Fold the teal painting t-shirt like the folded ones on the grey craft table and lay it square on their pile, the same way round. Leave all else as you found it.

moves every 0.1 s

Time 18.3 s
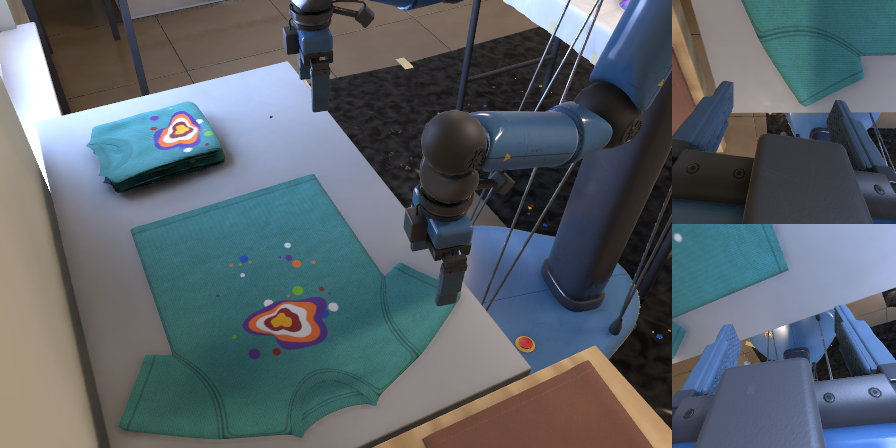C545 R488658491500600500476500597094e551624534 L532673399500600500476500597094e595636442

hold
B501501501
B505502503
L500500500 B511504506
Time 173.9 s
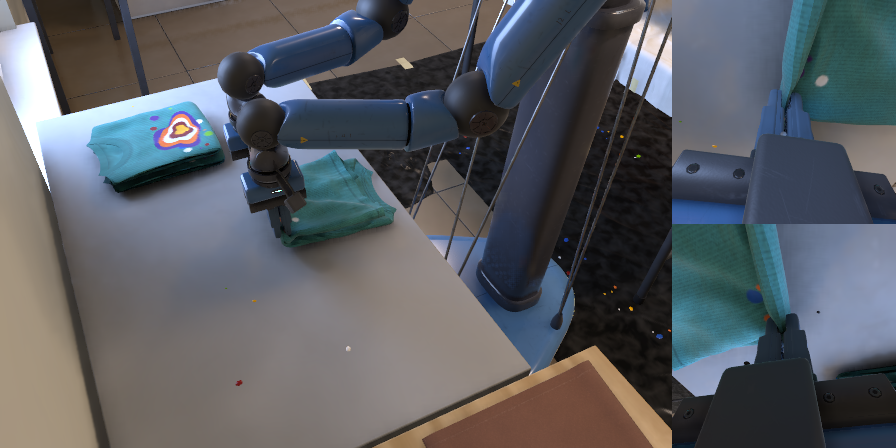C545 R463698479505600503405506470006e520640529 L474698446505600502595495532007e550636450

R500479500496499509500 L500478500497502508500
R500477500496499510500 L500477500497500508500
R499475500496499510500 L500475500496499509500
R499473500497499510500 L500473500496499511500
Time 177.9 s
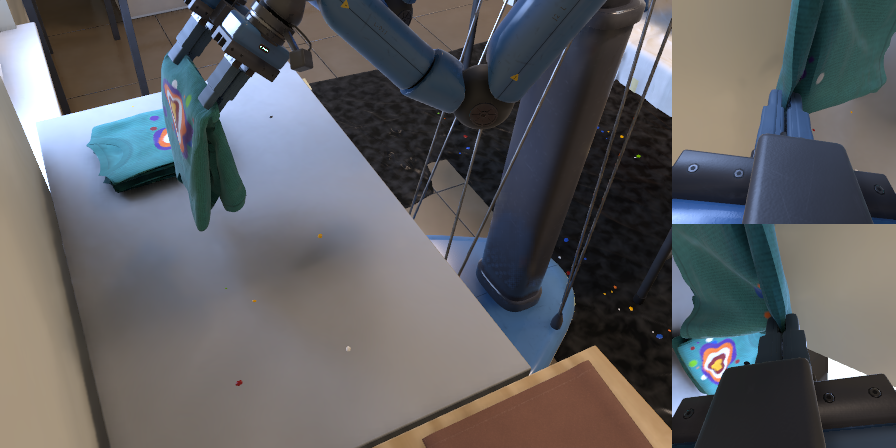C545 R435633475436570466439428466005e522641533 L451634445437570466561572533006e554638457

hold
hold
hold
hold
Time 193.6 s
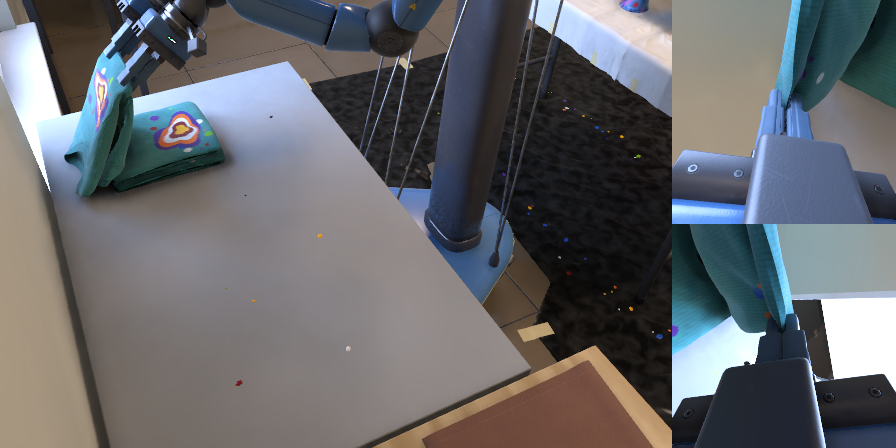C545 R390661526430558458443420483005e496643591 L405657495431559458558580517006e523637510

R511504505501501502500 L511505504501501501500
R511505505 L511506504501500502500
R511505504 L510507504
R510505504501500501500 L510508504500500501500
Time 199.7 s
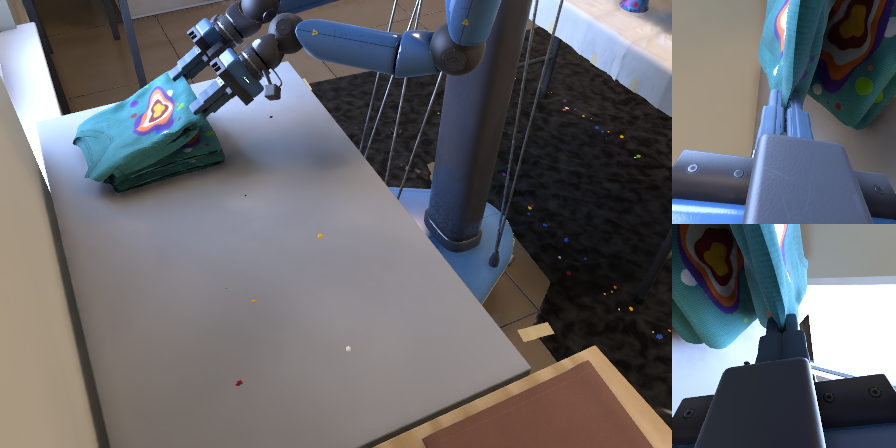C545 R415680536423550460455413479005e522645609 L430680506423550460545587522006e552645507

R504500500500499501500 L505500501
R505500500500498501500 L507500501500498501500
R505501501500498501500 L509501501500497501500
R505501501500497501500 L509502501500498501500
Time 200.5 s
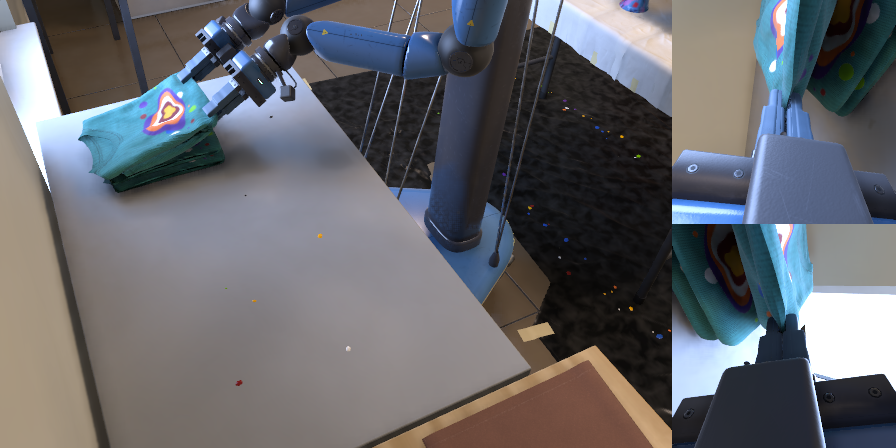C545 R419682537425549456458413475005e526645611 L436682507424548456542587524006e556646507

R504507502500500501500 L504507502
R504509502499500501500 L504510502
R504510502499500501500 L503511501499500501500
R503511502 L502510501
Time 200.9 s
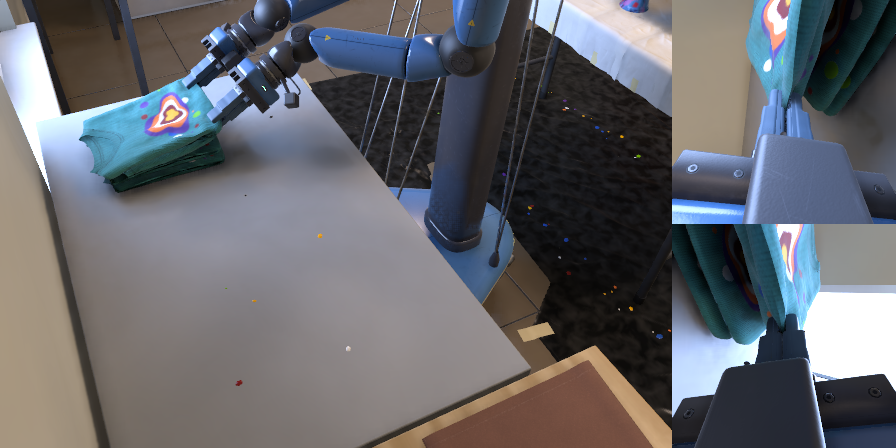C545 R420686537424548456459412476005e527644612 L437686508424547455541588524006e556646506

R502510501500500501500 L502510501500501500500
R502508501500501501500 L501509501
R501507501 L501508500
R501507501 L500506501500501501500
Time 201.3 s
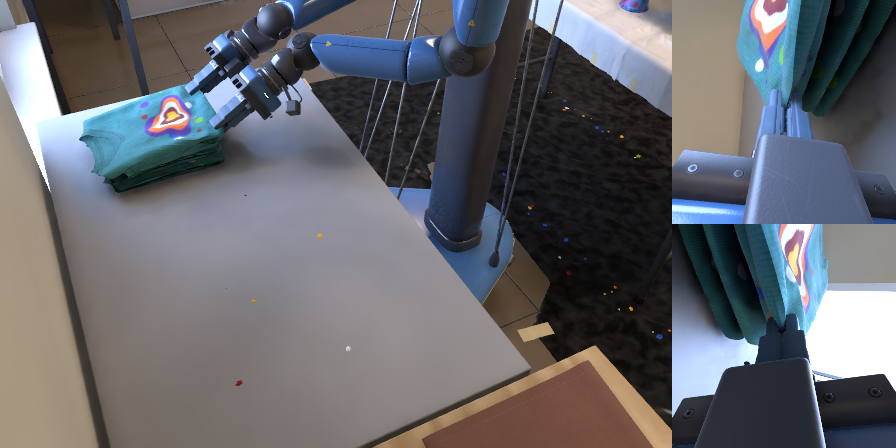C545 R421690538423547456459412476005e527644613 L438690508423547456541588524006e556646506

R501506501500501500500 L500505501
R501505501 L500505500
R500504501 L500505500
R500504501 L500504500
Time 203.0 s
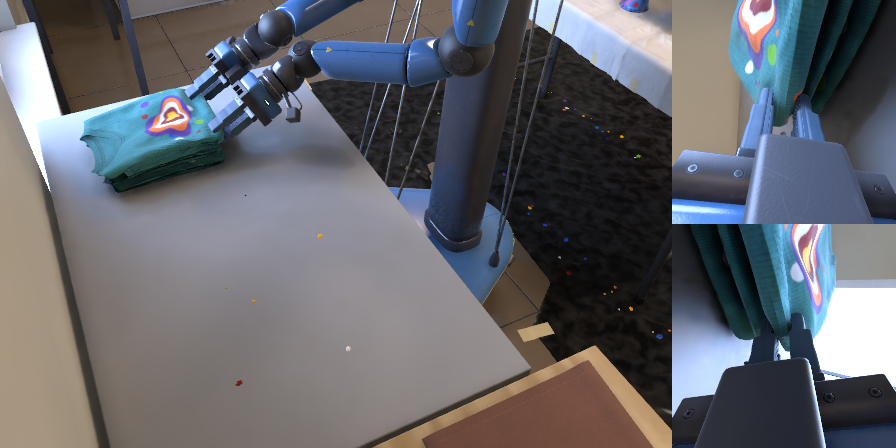C545 R421694538422547458459412478015e526645612 L438694508423547457541588523022e556646507

R500501500
R503501501 L503500502
R506500503 L506500504
R509499504 L508499505
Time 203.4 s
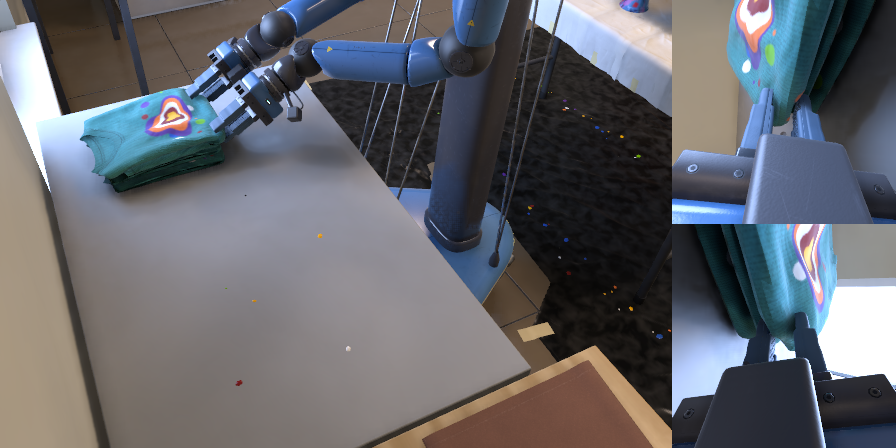C545 R422694539422547458459412478022e527644613 L439694509423547457542588523022e556646506

R510498505 L510498506
R510497506 L510498506
R509497506 L509497505
R507497504 L508497504
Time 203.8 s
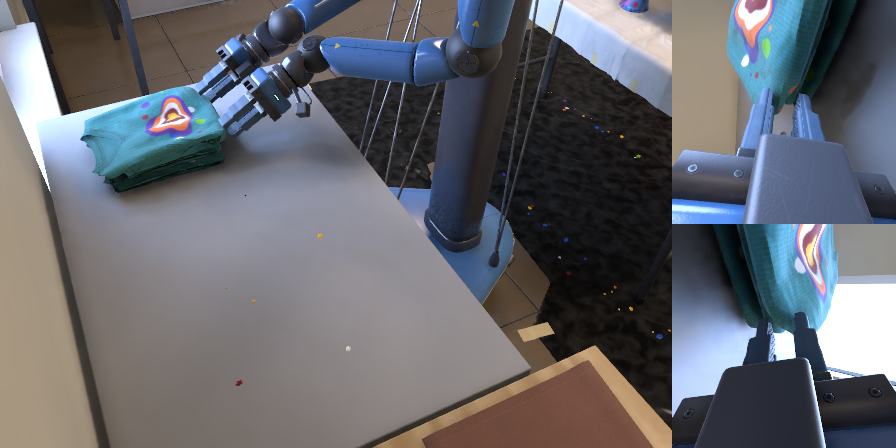C545 R427693541422547458459412478022e530643616 L443693512423547457541588523022e559646505

R506496504 L507497503
R505495505502501497500 L505495501501500497500
R504492504504500494500 L504492500503500494500
R503489503505500492500 L504489500505500492500
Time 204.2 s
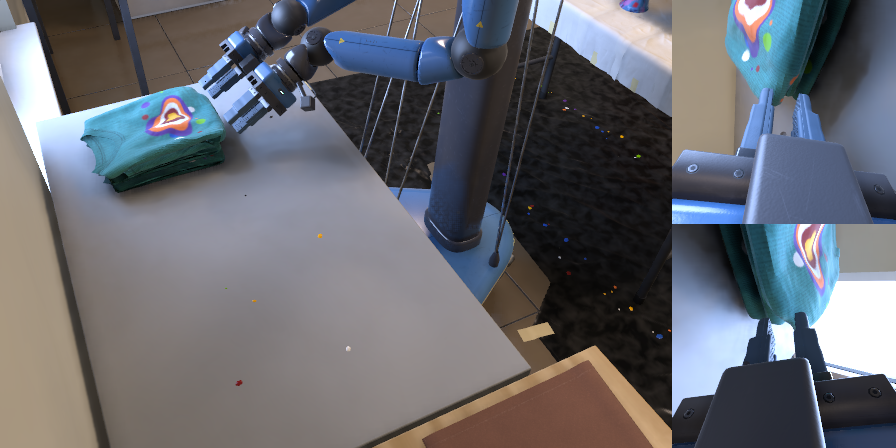C545 R429690543424551459455414476022e532643618 L446691512425552459545586525022e561646504

R503487504505500491500 L505486498505500491500
R502484504505500491500 L504484497505500491500
R501483504505500491500 L504483497505500491500
R500483504505500491500 L503483496505500491500
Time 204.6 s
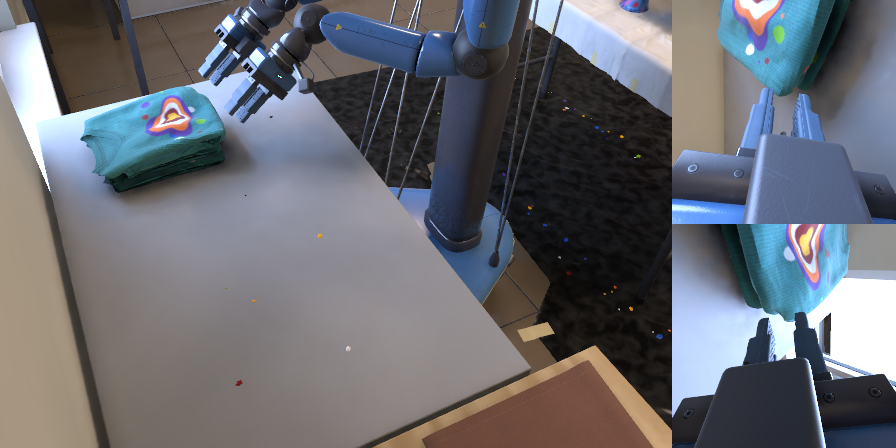C545 R430684545432564464443423469022e532643617 L448684511433565463557576531022e562646504

R499484504505500491500 L502484497505500491500
R496485503505500491500 L499485496505500491500
R493486501505501491500 L496486495505500491500
R489487499505501491500 L493486493505500491500
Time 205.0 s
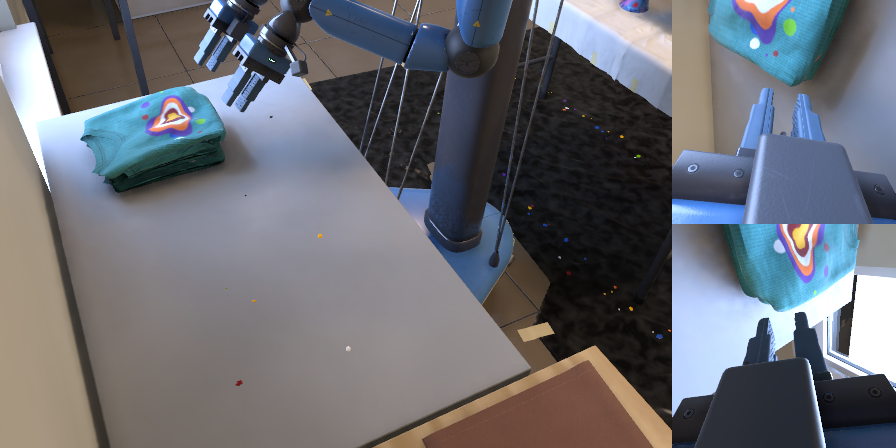C545 R429677546442576469433435464022e526645611 L448677510443576469567565537022e557646506

R486487497505501490500 L489486491505501491500
R484486496505501490500 L486487490505501491500
R482487496505501491500 L485488490505500491500
R484489496504500493500 L487489491504500492500
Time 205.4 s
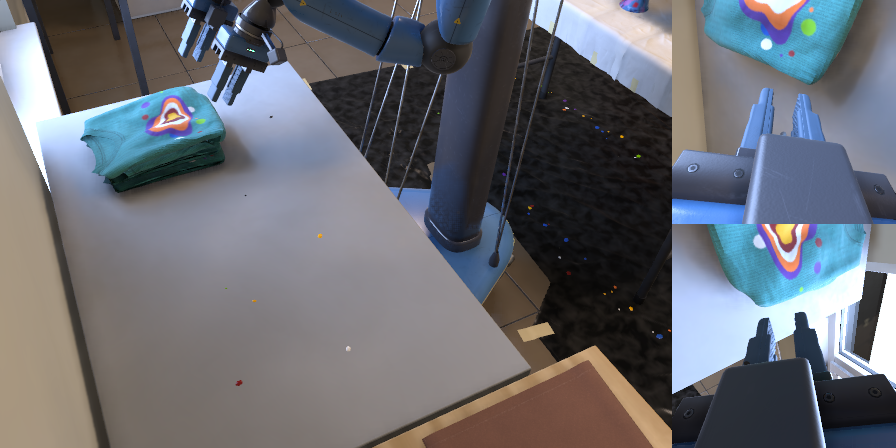C545 R422671545453585476424448461022e512646601 L442671505454585476575552540022e545644507

R488491497503500495500 L490491493503500494500
R494495499502501497500 L495495497
L499498499
hold
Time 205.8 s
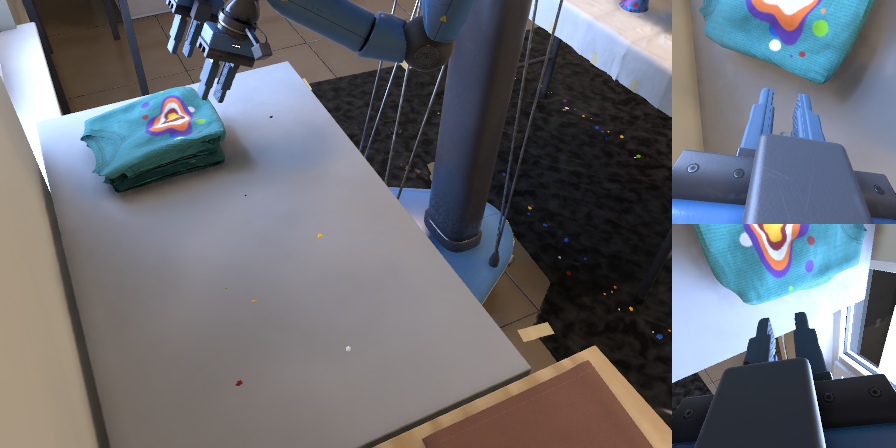C545 R418669544458588479422453459022e506645597 L439669504459589479578546542022e539643507

hold
R493501501500500499500 L498501499
R486503502501500498500 L494503498501500499500
R479505503502499497500 L491504498501500498500
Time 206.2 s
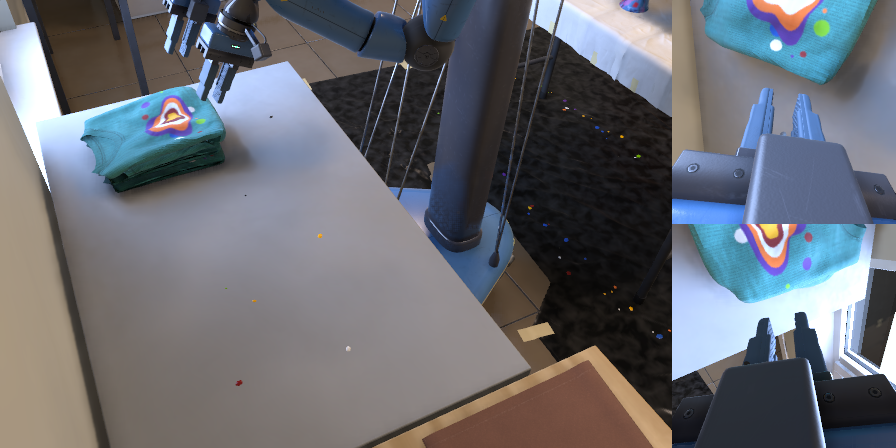C545 R415669545459589479421454459022e503645596 L438670503459589479578546542022e537643507

R475507504502499497500 L491504497501500497500
R475507504501500497500 L491504496501500497500
R477507504501500497500 L491504496501500498500
R478508502502500497500 L492504497501500498500
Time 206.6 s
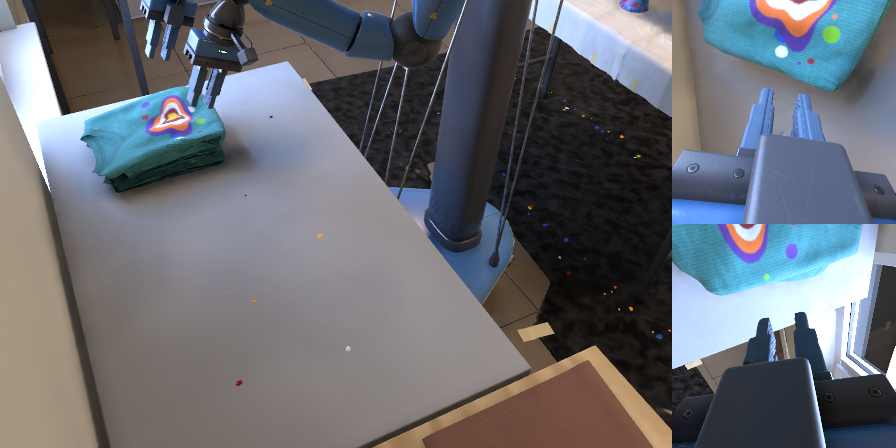C545 R406672546463591481419459458022e494643592 L434671502462590480580543542022e532641507

R479509501502500497500 L491504497502501498500
R480510500502500496500 L491505497502501497500
R481510499502500496500 L492505497501500497500
R483511498502500497500 L493505498501500497500
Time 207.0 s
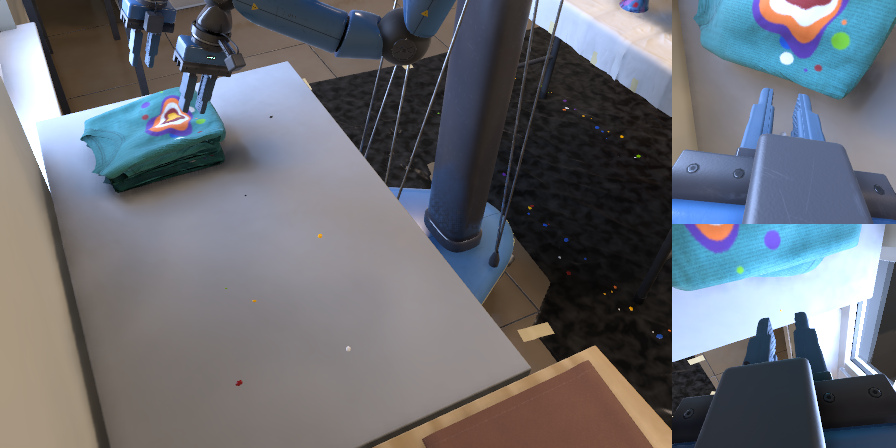C545 R396677546469594484417465456022e484640588 L430673500466592483582538543022e527640507

R484512497502500496500 L492505498501500497500
R485513497503500496500 L493505497501500497500
R486514497503500496500 L493505497502500497500
R487515496502500496500 L493505497502500497500
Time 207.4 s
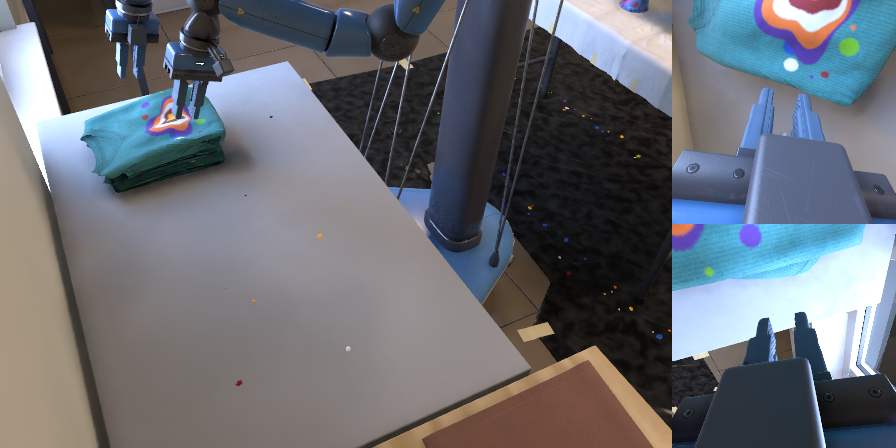C545 R388684545476596488415473455022e475635585 L427676499471594485584533544022e522637506

R486516496502500496500 L493505498501500497500
R487518497503500496500 L494505498501500497500
R489518497503500496500 L494505498502500497500
R492515497502500497500 L495504498
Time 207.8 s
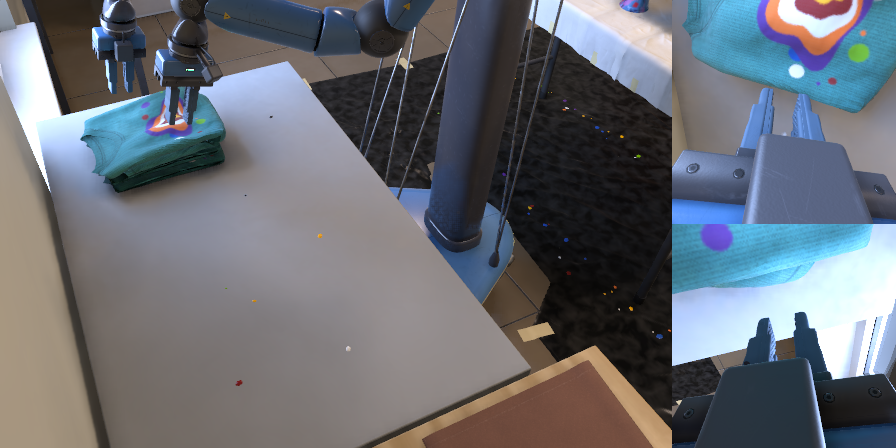C545 R383692543482598492413480454022e466629581 L423679498476596487585528544022e517635505

R494510497501500498500 L497503499501500499500
R497505498 L499501500
hold
hold
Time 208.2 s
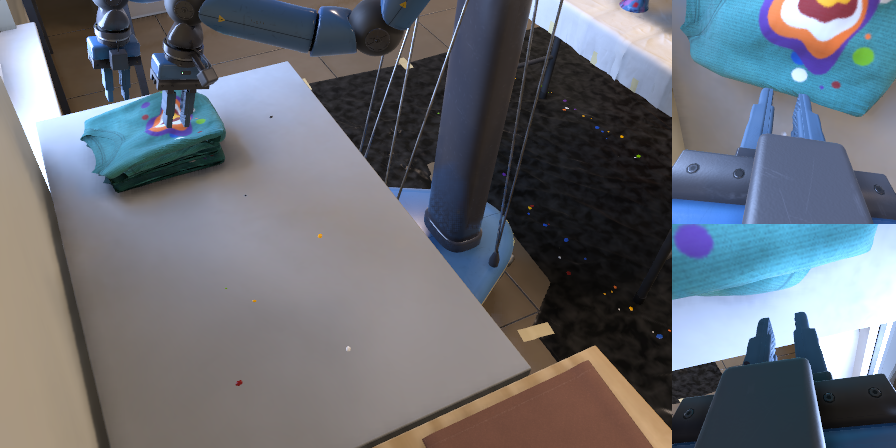C545 R381695542484598493413483454022e462626579 L422680498477596488586526545022e515634505

hold
R501504501500500499492
R502509501
R502513500501501499500
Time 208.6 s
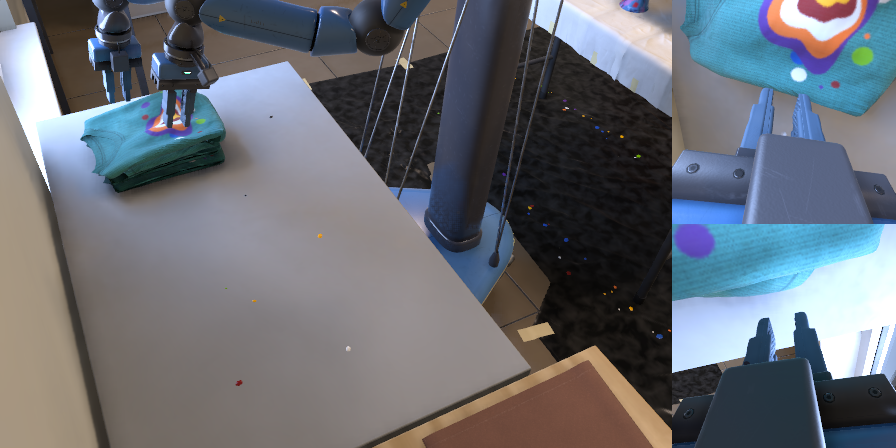C545 R381697543485599493413483454022e462626579 L423680498477596488586526545022e515634505

R502515499501501498500
R502513499501501498500
R502511499501501498500
R502509498501501498500
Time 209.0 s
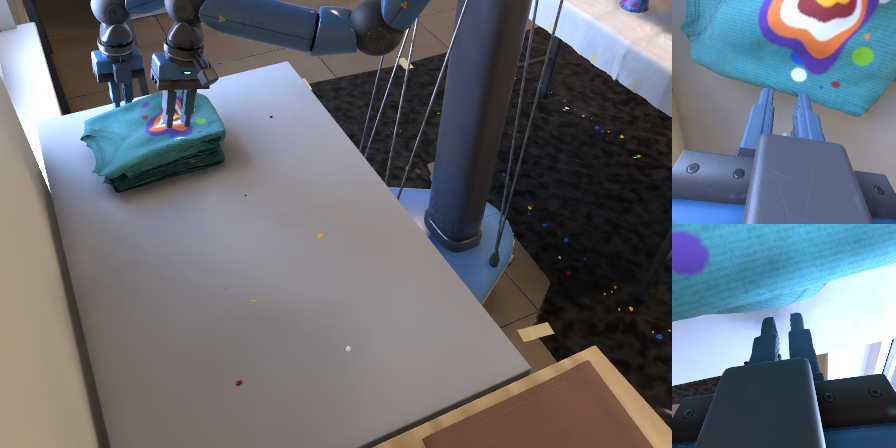C545 R382702542488599494412486455014e459623577 L422680498477596488586526545022e515634505

R502506497501500498500
R502502496501500498500
R502500495
R503500494
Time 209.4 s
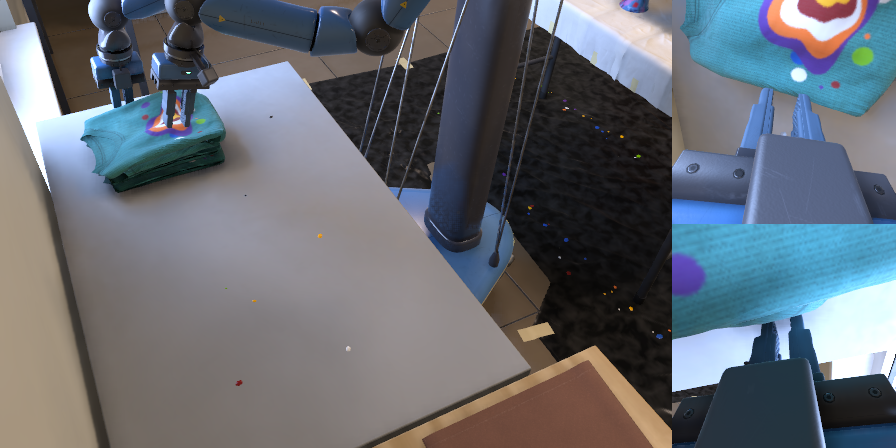C545 R383705541491599496411490455014e457620575 L422680498477596488586526545022e515634505

R503499493
R502498492
R502499492
R501498492
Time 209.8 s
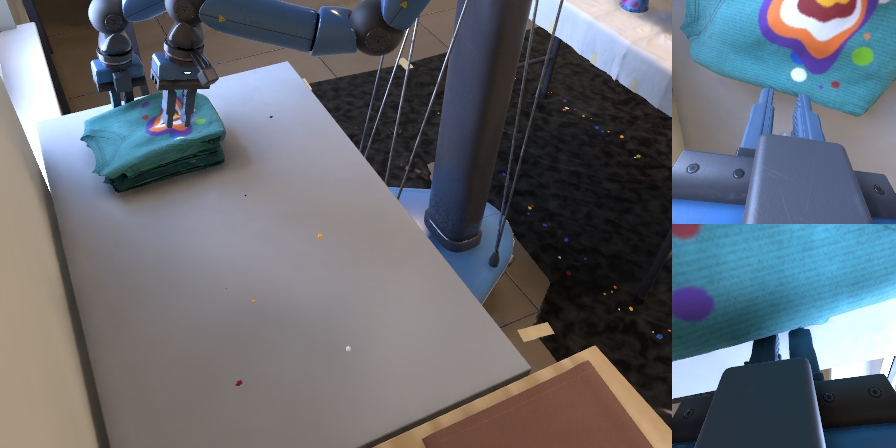C545 R384704537491599496411490455014e457619573 L423680498477596488586526545022e515634505

R501496493
R501495493
R501494494
R500494494
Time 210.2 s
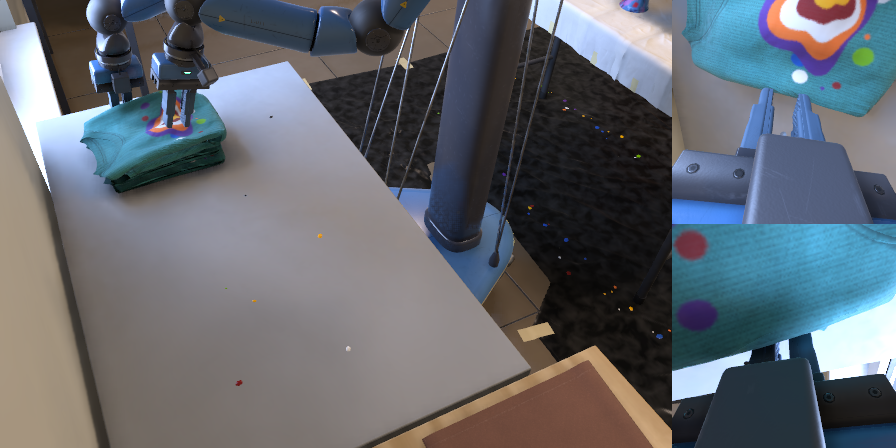C545 R384703534491599496411490455014e457618572 L422680498477596488586526545022e515634505

R500495494
R500495494
R500496495
R500497495
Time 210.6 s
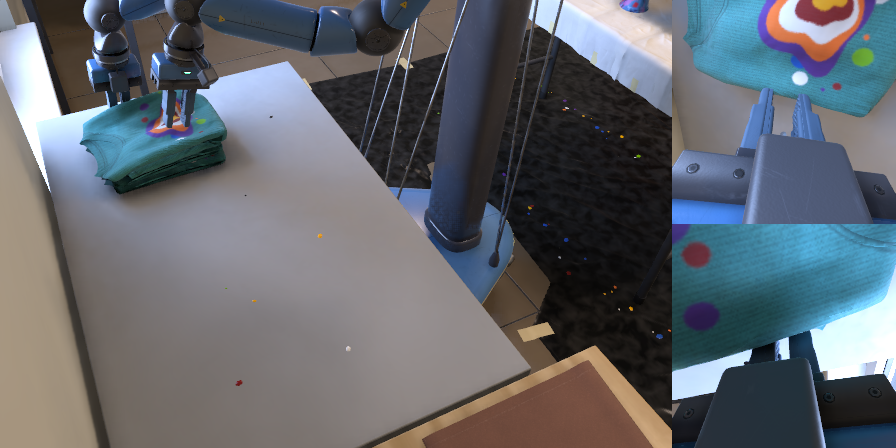C545 R384701532490599496411490455014e456617571 L422680498477596488586526545022e515634505

R500497495
R499497496
hold
R500499499
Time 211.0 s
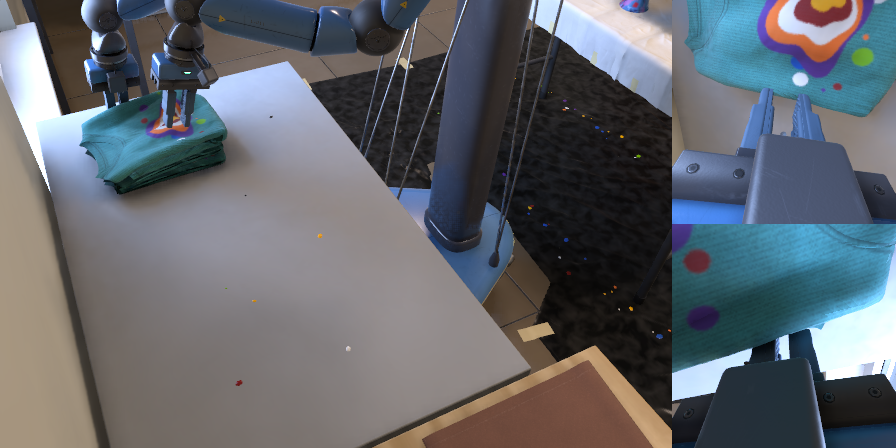C545 R384700530491599496411490455014e455616570 L422680498477596488586526545022e515634505

hold
hold
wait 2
L498500493499499500492
L495501485
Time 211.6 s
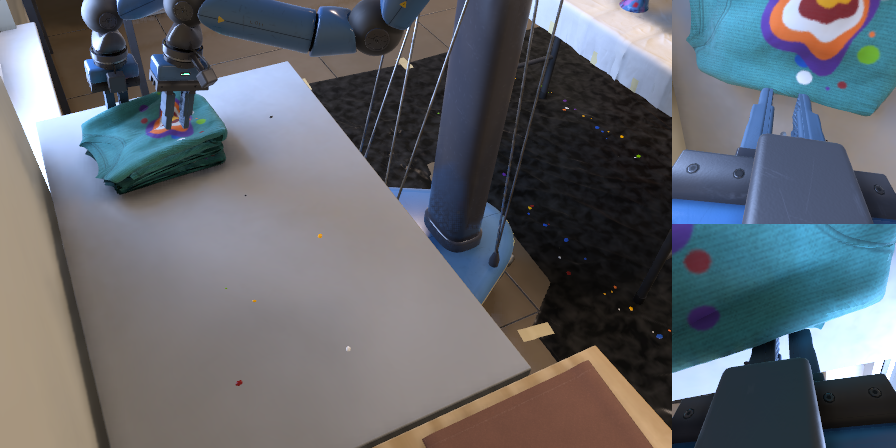C545 R384700530491599496411490455014e455616569 L422680496477596487585527545022e515634505

L492502479500500501500
L489502475499500503500
L489504475499499503500
L490505476499499502500
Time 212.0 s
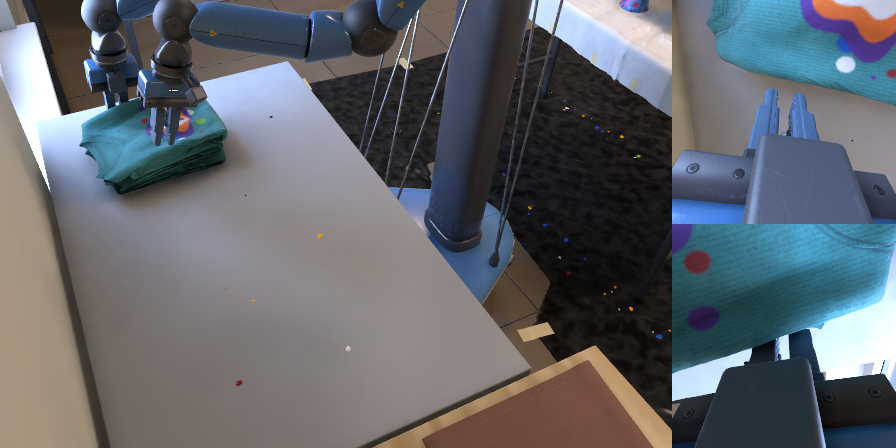C545 R384700530491599496411490455014e455616569 L417682485474596486584530545014e512632501

L490506479499499502500
L490507482499499502500
L490509484499500502500
L490512485499500503500
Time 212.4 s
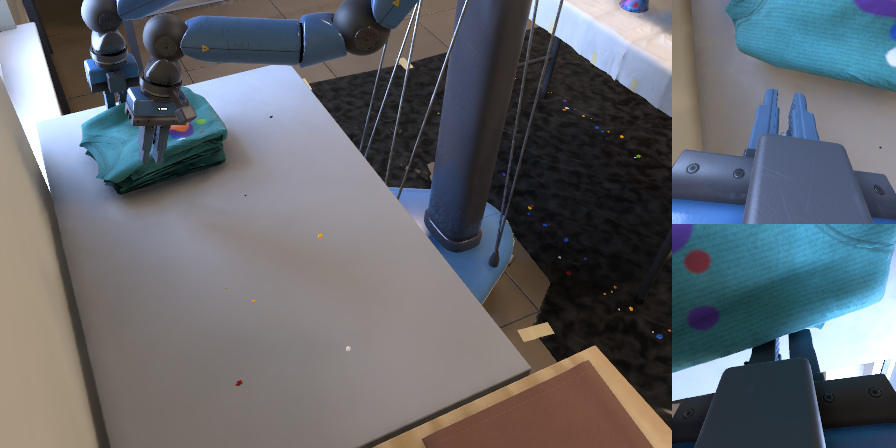C545 R384700530491599496411490455014e455616569 L412685477471594484583533546014e509630498

L490517486499500503500
L490521487499500502500
L491520490499500502500
L494520494499500502500
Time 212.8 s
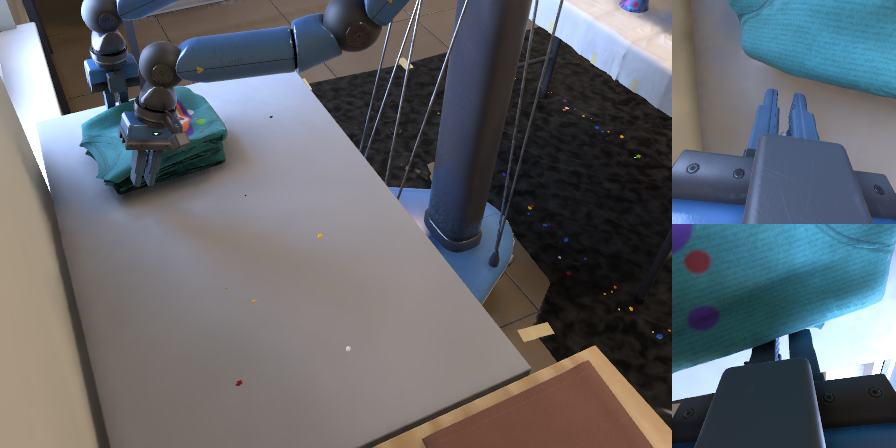C545 R384700530491599496411490455014e455616569 L408695472468593483582536545014e505627496

L497518497499500502500
L500516500
L500513501
L499512501
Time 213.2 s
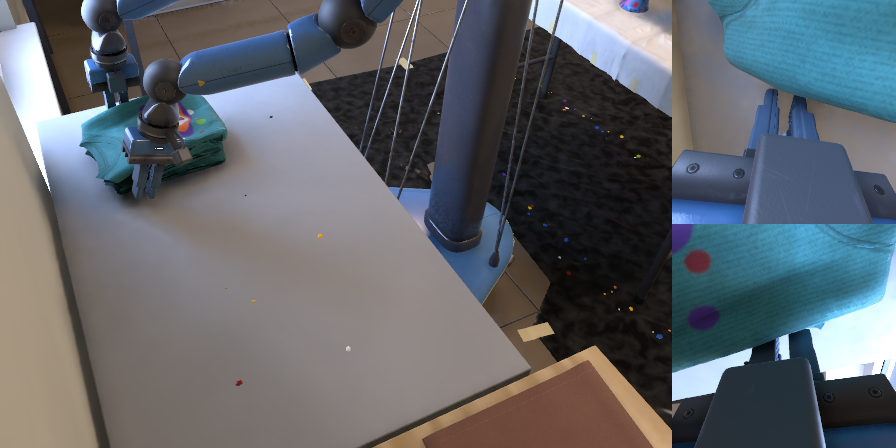C545 R384700530491599496411490455014e455616569 L408702472467593483581537545014e503625495

L499509501
L500506502
L499502503
L499500503
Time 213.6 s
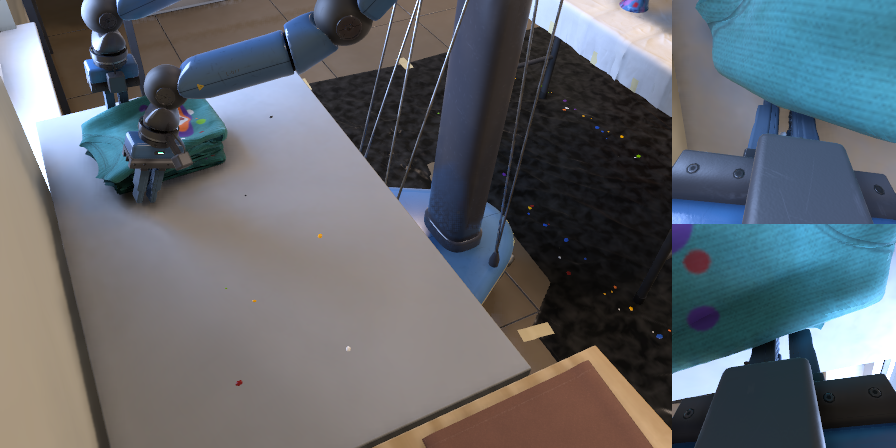C545 R384700530491599496411490455014e455616569 L407704472467593483581537545014e501623495

R500499501 L499500504
L498500505
R500500502 L497500506
R499500502 L498500506
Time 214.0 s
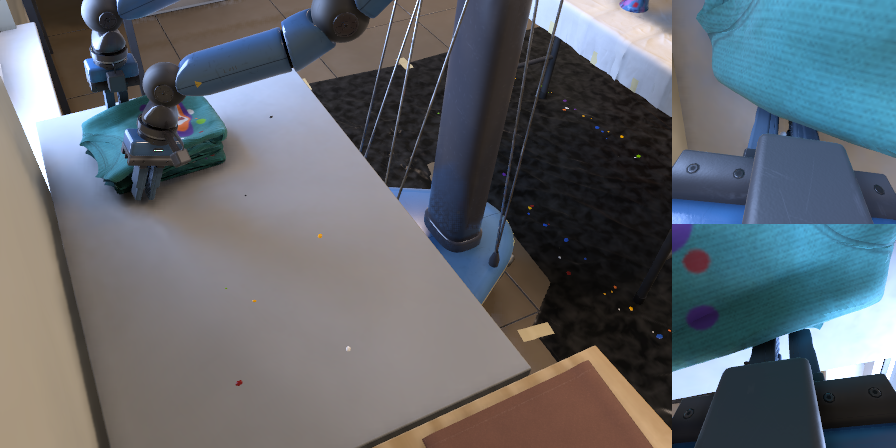C545 R383700531491599496411490455014e456616570 L406704475467593482581537545014e500622496

R499500502 L498500507
R500499501 L497500508
R500499500 L497500509
R500499499 L498500508
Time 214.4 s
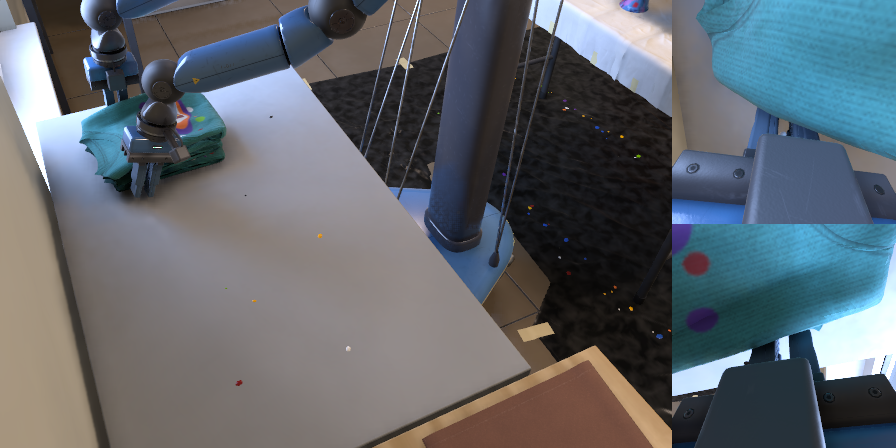C545 R383700532490599497411490455014e455616570 L406704477467593482581537545015e499622497

L498500507
hold
hold
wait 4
R501499497 L499500503
